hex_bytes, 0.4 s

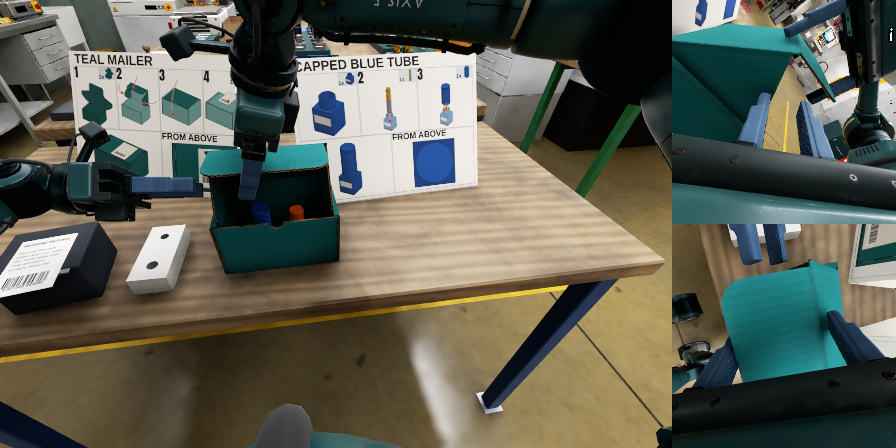R -122 209 370, -33 93 16, -17 -23 96, 88. L -207 239 359, 99 8 14, 16 -68 -72, 30. Base. Camera 407, 0 65 76, 100 0 0

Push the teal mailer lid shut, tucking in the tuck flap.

8008008008008008003318678EF7D277B851303B44800800800
